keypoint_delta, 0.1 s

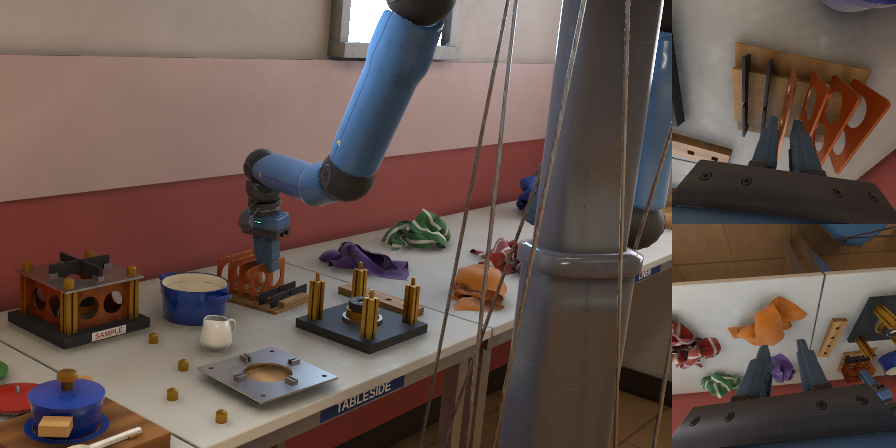R 455 384 1858, -35 91 23, -55 0 -84, 34. L -111 534 1861, 9 99 14, -84 0 54, 18. Base. Camera 613, 2 23 97, 100 -7 0

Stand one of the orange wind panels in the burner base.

R500500500500500500501500499 L500501498516499492486499511 B500500500
